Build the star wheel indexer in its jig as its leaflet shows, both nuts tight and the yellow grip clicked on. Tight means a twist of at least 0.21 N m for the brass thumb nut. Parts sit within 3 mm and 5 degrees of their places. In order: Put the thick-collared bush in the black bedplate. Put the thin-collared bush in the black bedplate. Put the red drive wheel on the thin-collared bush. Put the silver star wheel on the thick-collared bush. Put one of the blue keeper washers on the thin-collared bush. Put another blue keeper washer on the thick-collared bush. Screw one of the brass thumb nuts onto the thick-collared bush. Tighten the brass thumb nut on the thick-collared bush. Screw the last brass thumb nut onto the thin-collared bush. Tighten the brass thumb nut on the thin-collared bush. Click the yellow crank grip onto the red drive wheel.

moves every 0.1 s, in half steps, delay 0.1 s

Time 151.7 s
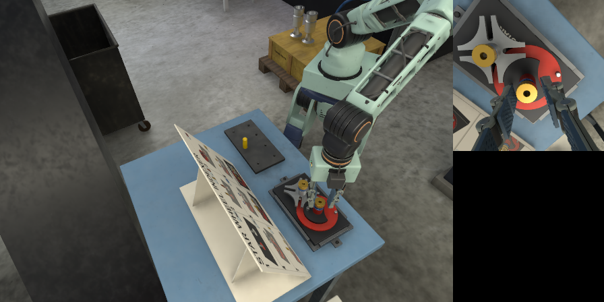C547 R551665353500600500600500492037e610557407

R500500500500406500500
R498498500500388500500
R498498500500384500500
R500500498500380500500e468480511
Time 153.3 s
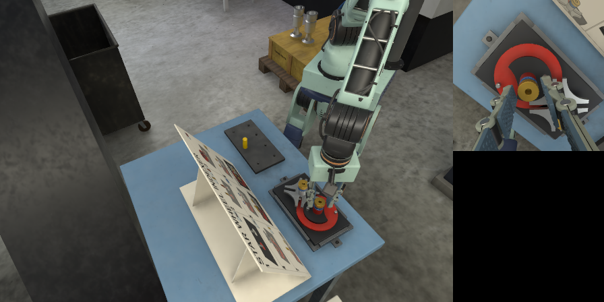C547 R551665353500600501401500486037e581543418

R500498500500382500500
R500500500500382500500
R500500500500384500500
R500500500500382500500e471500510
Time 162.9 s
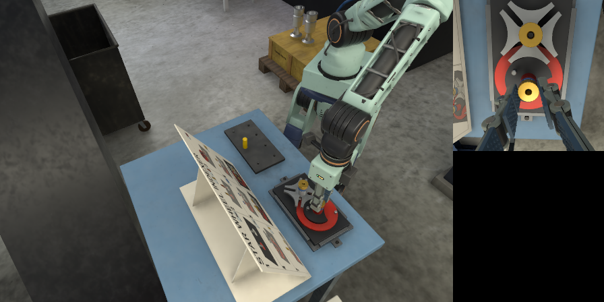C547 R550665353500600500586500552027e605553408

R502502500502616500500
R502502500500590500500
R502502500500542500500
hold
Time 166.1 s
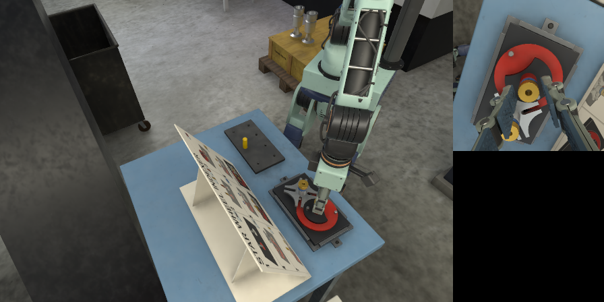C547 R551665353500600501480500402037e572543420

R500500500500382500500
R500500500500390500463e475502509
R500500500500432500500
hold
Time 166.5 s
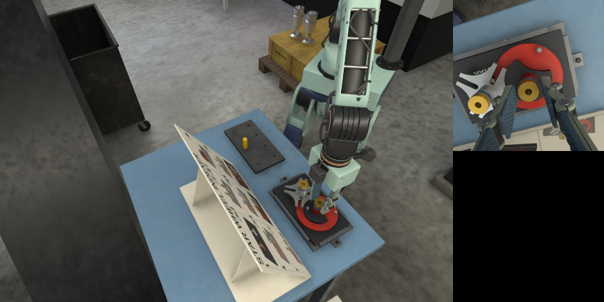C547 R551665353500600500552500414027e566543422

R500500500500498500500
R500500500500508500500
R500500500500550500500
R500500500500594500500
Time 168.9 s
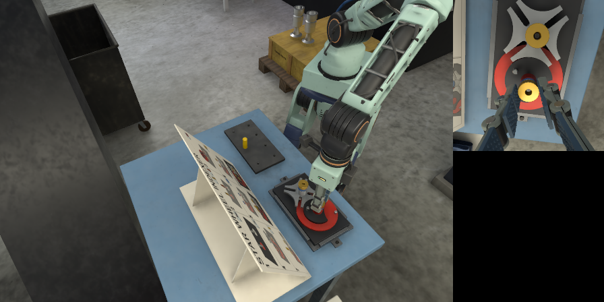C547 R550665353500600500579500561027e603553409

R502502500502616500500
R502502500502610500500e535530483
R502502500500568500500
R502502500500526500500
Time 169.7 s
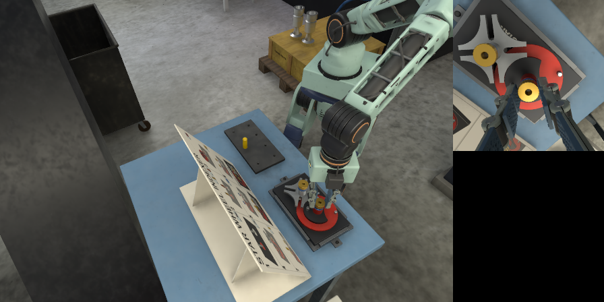C547 R550665353500600500600500491028e610558406

hold
hold
R498500502500492500500
R500500502500450500500
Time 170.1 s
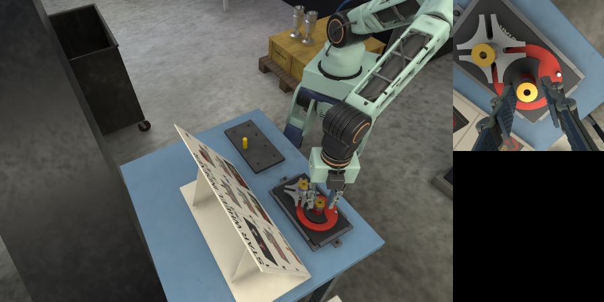C547 R551666353500600500600500494037e610558406

R500500500500406500500
R498500500500386500500
R498498500500382500500
R500498500500382500500e470480514
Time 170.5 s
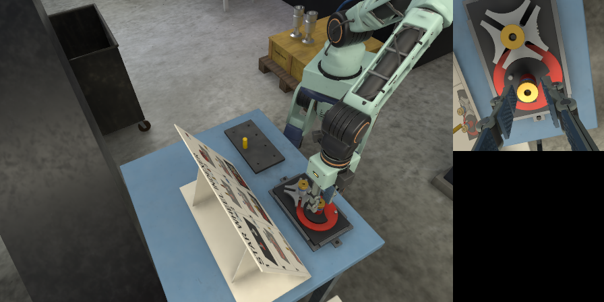C547 R551666353500600500575500566037e603552409

R500500500500382500500
R500500500500384500500
R500498498500384500500
R500500500500380500500
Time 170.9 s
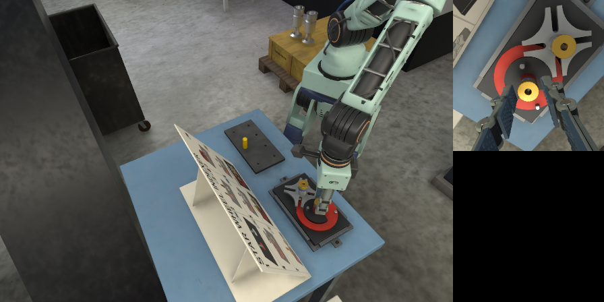C547 R551666353500600501496499600037e595548412

R500500500500382500500
R500500502500384500500e469488510
R500500500500382500500
R500500500500384500500
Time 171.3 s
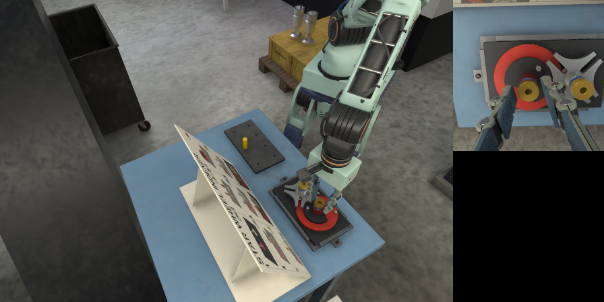C547 R551666353500600500420499560037e588545415

R498498500500382500500
R500500500502384500500
R500500500502382500500
R500500500500382498500e469496510
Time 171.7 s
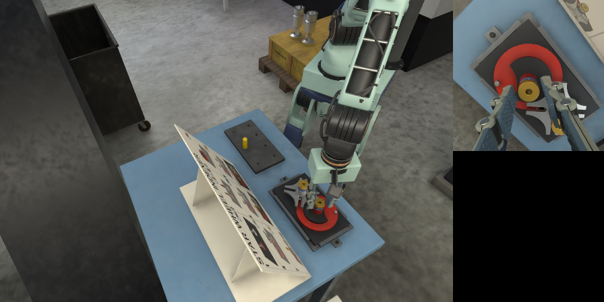C547 R551666353500600501403500474037e580543417

R500500500500382498500
R500500500500384500500
R500500500500382500500
R500500500500384500500
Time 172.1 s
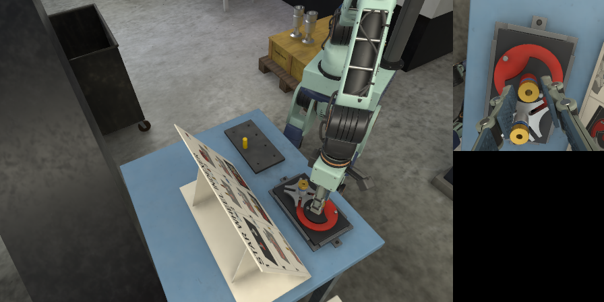C547 R551666353500600500460500409037e573543420

R500500500500384500500
R500500500500384500500
R498500500500390500463e475502507
R500500500500432500500
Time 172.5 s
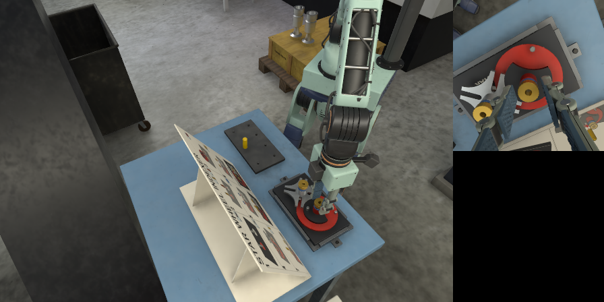C547 R551666353500600500543500410037e567543422

hold
R500500500500498500500
hold
hold
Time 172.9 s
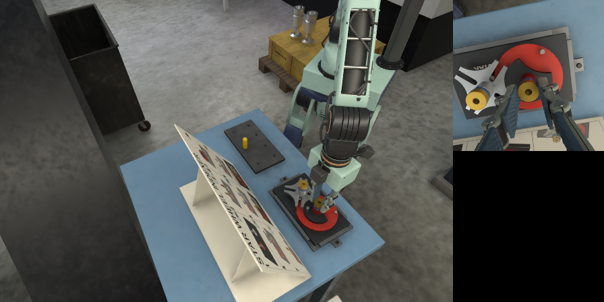C547 R551666353500600500552500415027e566543422

R500500500500508500500
R500500500500548500500
R500500500500594500500
R500500500500614500500
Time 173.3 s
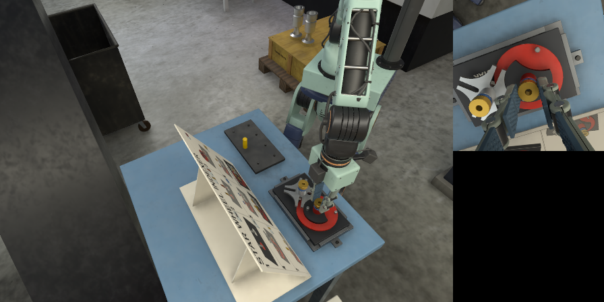C547 R551666353500600500518500402027e569543421

R500500500500616500500
R500502500500616500500
R500502500500616500500
R502500500500616500500e538502488
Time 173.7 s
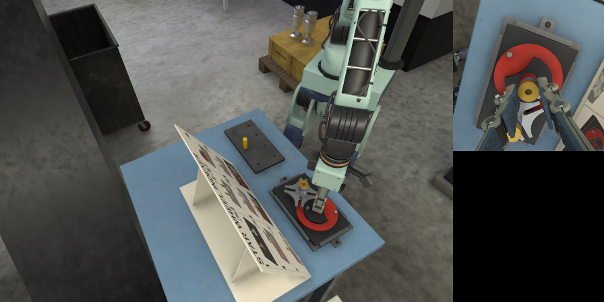C547 R551666353500600500436501423027e575543419

R502500500500616500500
R502502500500616502500
R502502500500616502500
R502502500500616500500
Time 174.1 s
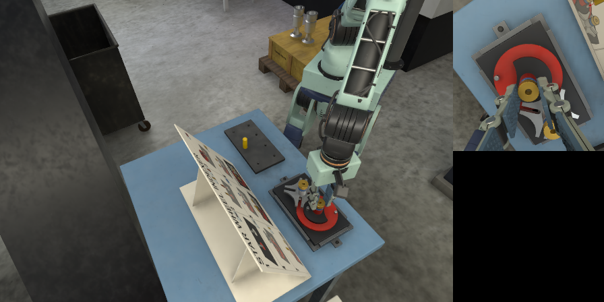C547 R551666353500600500400500501027e583544417

R502502500500616500500
R502502500500618500500e538512486
R502502500500616500500
R502502500500616500500
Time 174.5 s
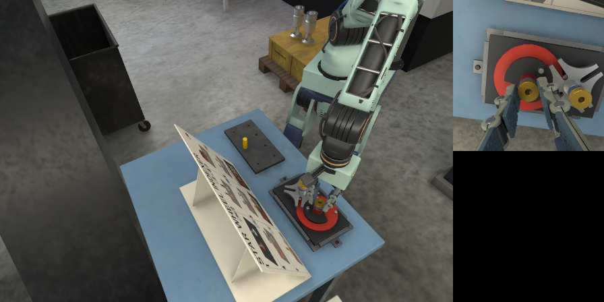C547 R551666353500600500437500578027e590546414

R502502500500616500500
R502502500500616500500
R502502500500616500500e540520484
R502502500500616500500
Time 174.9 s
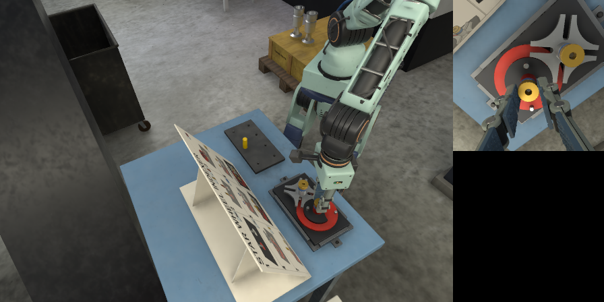C547 R550666353500600500509500600027e595548412

R502502500500618500500
R500502502502618500500
R498502502502614500500
R501502504500606502500e536524486
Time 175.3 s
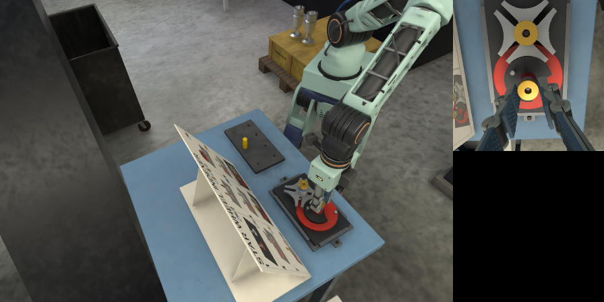C547 R551666353501600501588499548027e604554408

R501502504500592502500
R502502502500572500500
R502502502500550500500
R502502502500526500500
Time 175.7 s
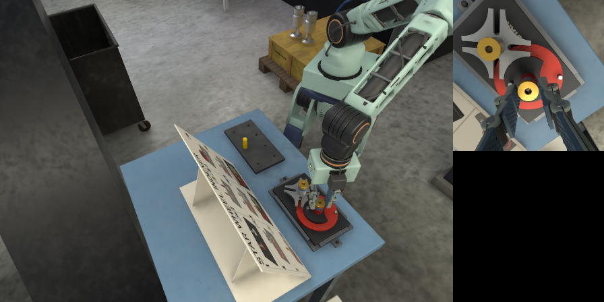C547 R550666353500600500600500495027e609557406

hold
hold
R502502502502500500511
hold
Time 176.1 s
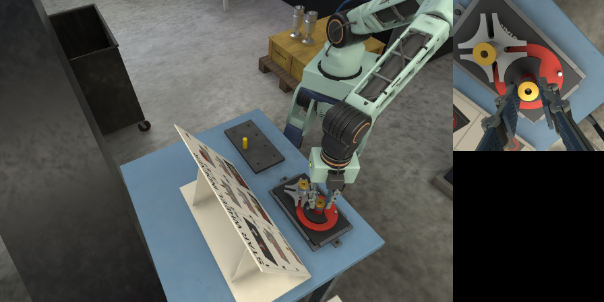C547 R551666353500600500600500491030e610558406

R500500502
hold
hold
hold
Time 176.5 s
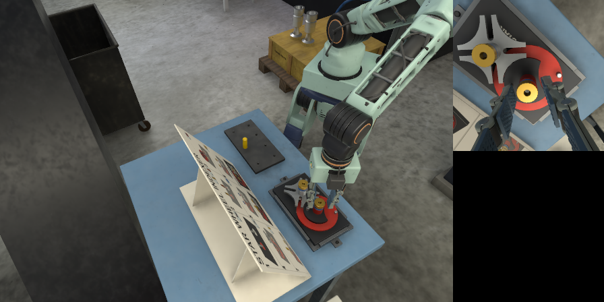C547 R551666353500600501600500491038e610558406

R500484500500500500492
R498468502
R489458517500494500500
R476456533500486500500
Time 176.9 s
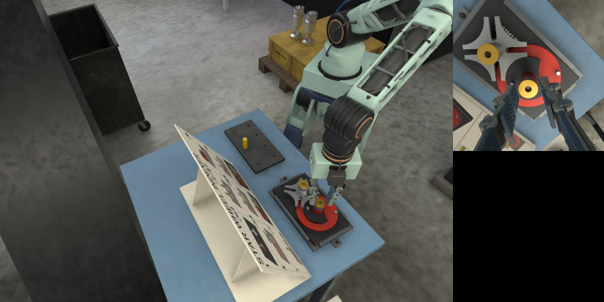C547 R550660355500600500600501493030e610554409

R461460557500470498500e480460531
R448470576500454498500
R444482583500446500500
R442490583500444500500
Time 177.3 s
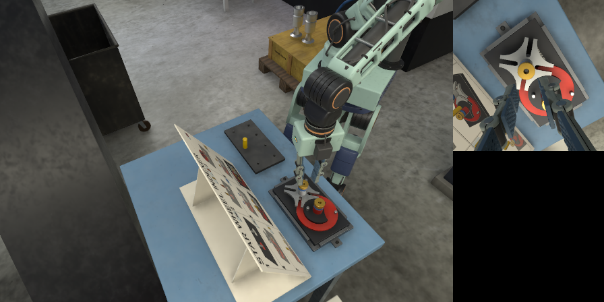C547 R540653369500600499597500523030e603545417

R440494588502440502500
R440498586502440502500
R442502585500442500500
R442506585500442500500
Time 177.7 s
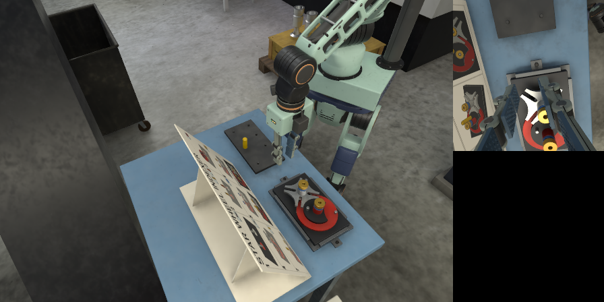C547 R526653388500600499577500563030e591537425

R442508585502442502500
R444512583502442502500
R444516585500440500500
R443520581500442500500
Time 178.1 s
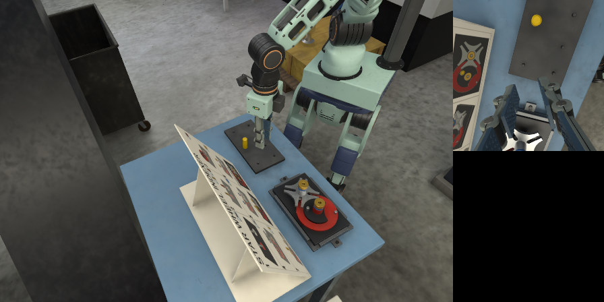C547 R514655407500600500543500590030e580533432

R448530576500452502500
R458538562500464502500e454512497
R472538543502480500500
R486532521502492500500
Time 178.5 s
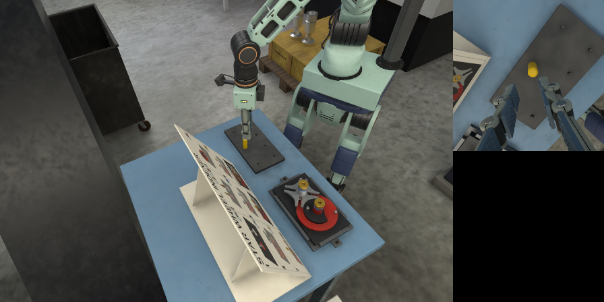C547 R504663420501600500517500599030e569535433

R495518505
hold
R500500500
hold
hold
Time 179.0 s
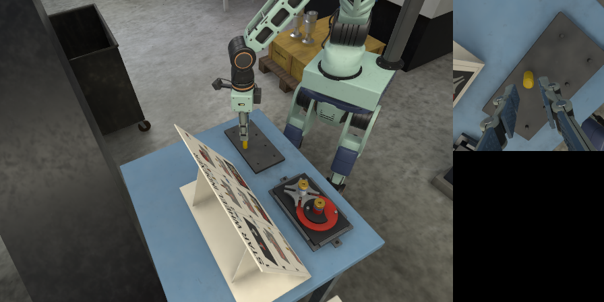C547 R504665421500600500516500599030e568536432

R500510500
R500524500
R498536500
R498540500
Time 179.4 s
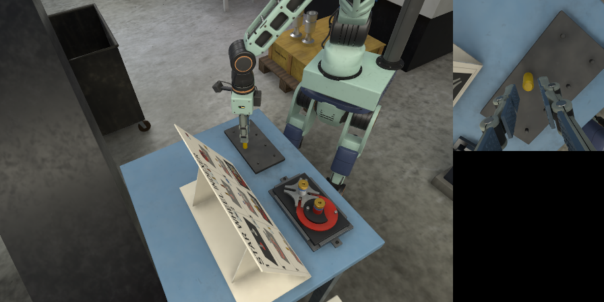C547 R504670421501600500516499599030e565538430

R500532500
R500522500
hold
R500502500
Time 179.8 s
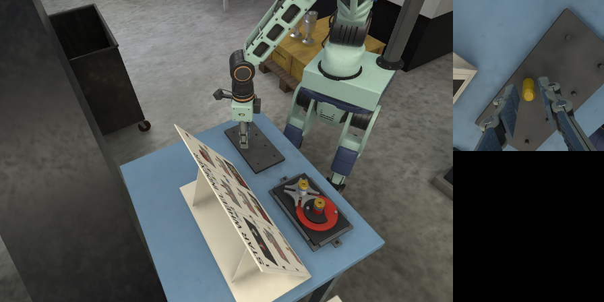C547 R504675421501600500516499599030e563540428

hold
R500500500500500500470
hold
hold
hold
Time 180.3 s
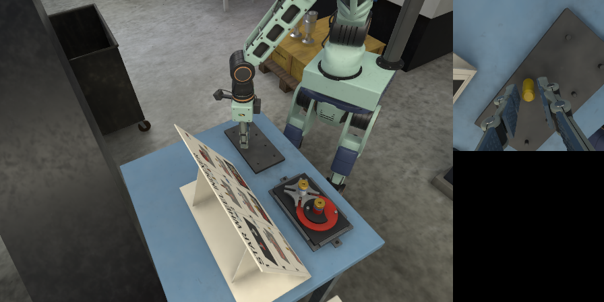C547 R504675421501600500516500599023e563540428

hold
hold
hold
hold
R500486500
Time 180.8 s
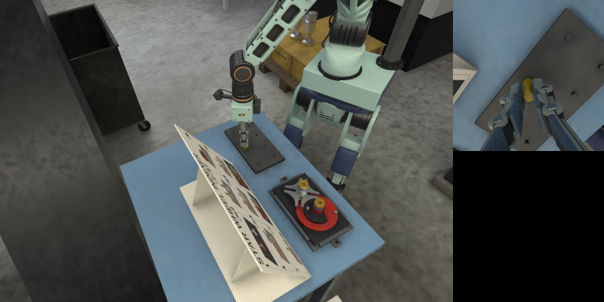C547 R504675421501600500516500599014e563540428

R502468498
R509452486
R518446470
R532448446500498500500
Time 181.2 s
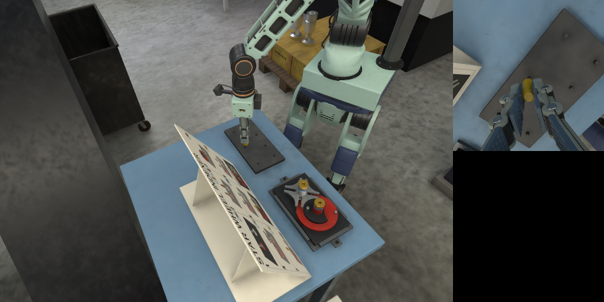C547 R505667419500600500516500599014e569536431

R543452430
R547458421
R548464417e545498491
R548470417
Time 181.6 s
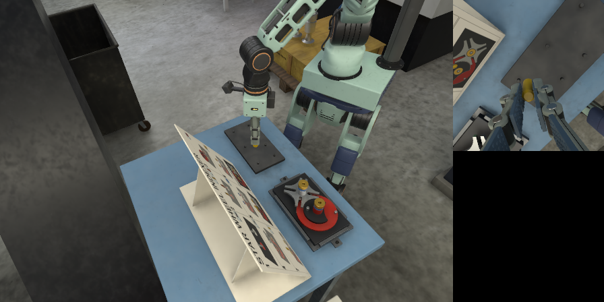C547 R514657403500600500515500599014e580534431

R549472419
R550472416500498500500
R552474414
R552476414
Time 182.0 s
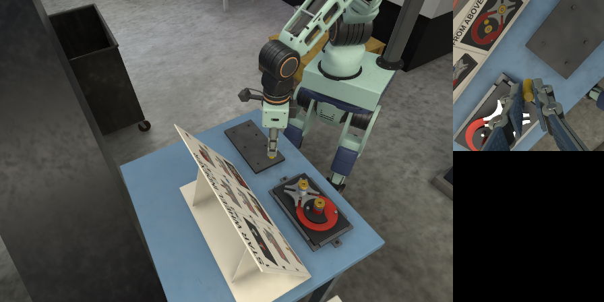C547 R525651385500600501514499599014e587535429

R550478414
R550484416
R552494414
R547512421e520532459
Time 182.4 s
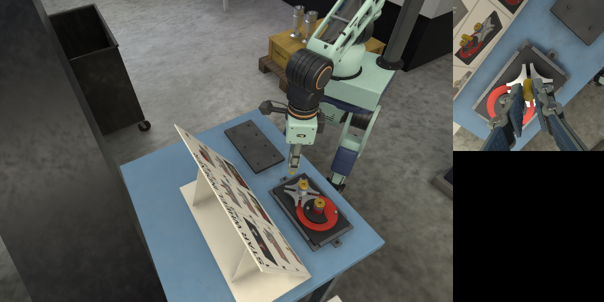C547 R537647367500600501514499599014e592539422

R540528435498498498500e518534458
R524534458e508526470
R512530477e500516482
R503518493
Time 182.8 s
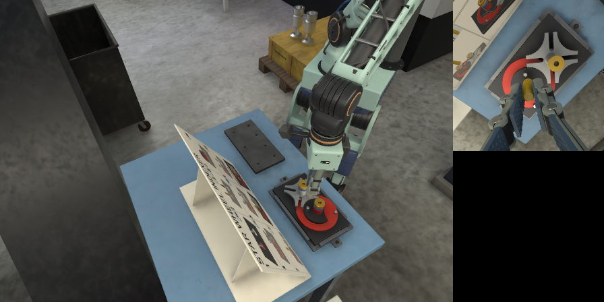C547 R544652355500600501513499599014e594545415

hold
hold
hold
R500514500
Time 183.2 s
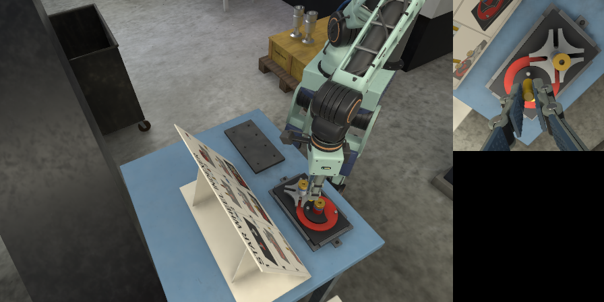C547 R544654354500600500513500599014e594545415

R500528500
R500540500
R498542500
R498536500
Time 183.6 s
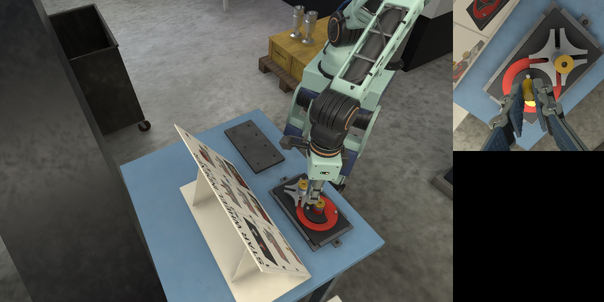C547 R544660354500600500513500599014e593548412

R500526500
R502518500
R500516500
R500518500
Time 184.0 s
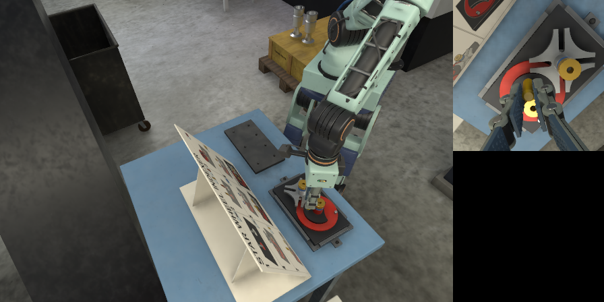C547 R544666354500600500513500599014e593549410

R500518500
R500516500
R500518500
hold
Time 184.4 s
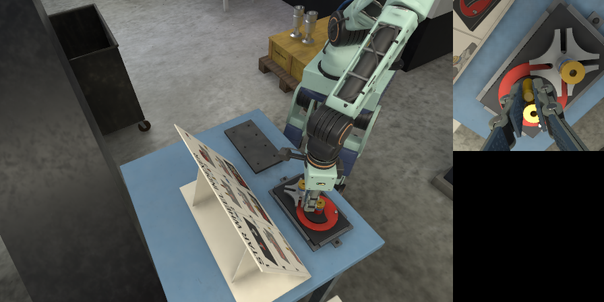C547 R544668354500600499513501599014e592550409

R502518500
hold
hold
R502512500
R502506500
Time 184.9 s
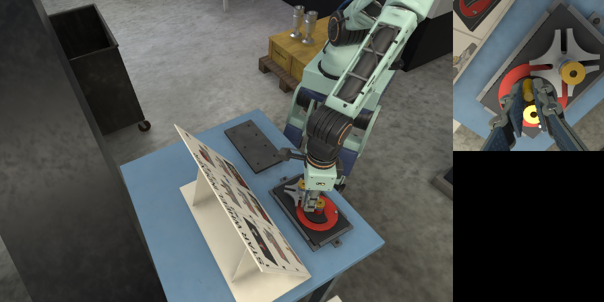C547 R544668354500600500513500599014e592550410

R502500500
R502496500
R502494500
hold
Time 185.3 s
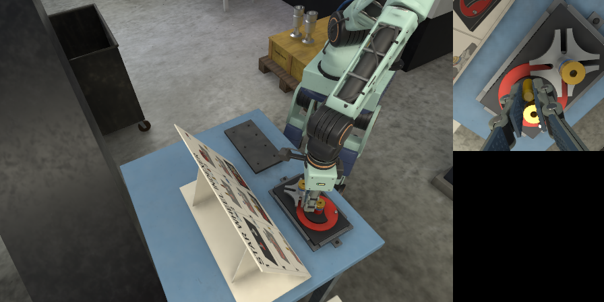C547 R544668354500600500513500599014e593550410

hold
R500496500500500500512
hold
hold
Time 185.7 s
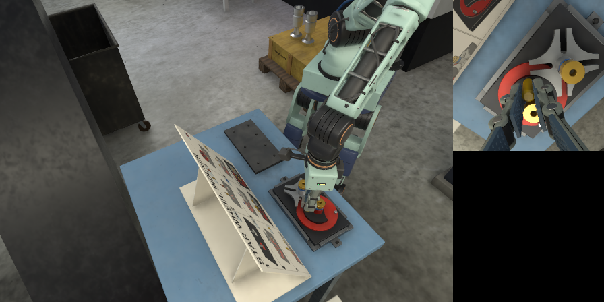C547 R544668354500600500513500599019e593550410

hold
R500500500
R500488500
R500472500
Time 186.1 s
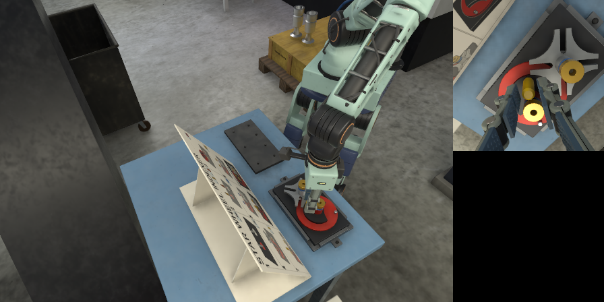C547 R544667354500600500513500599027e593549410

R500452500
R500436502
R500428500
R500432500
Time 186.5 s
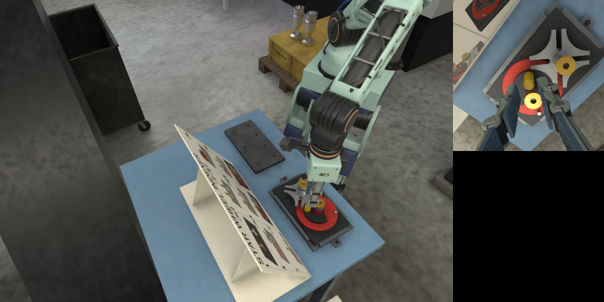C547 R544655354500600500513500599027e594544416

R498446500
R500466502
R502484498
R500496498
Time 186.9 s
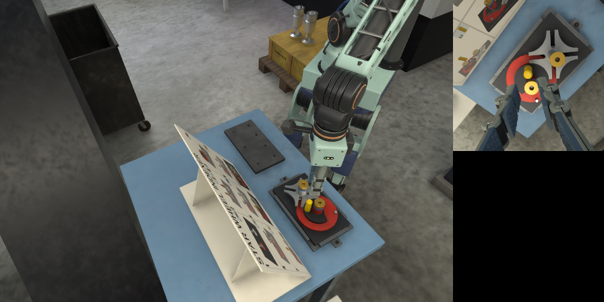C547 R544645354500600500513500599027e594542419

hold
hold
hold
hold
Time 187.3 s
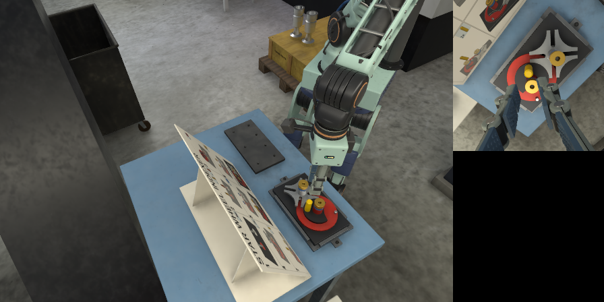C547 R544645354500600500513500599027e594542419

hold
hold
hold
hold
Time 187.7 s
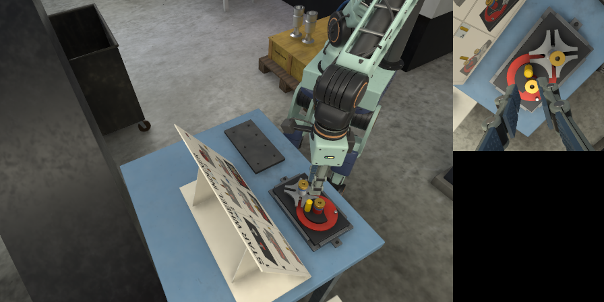C547 R544645354500600500513500599027e594542419

hold
hold
hold
hold
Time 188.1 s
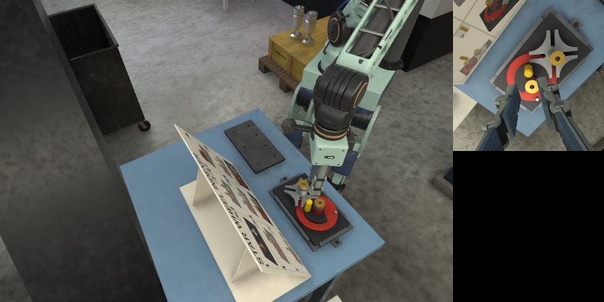C547 R544645354500600500513500599027e594542419

done
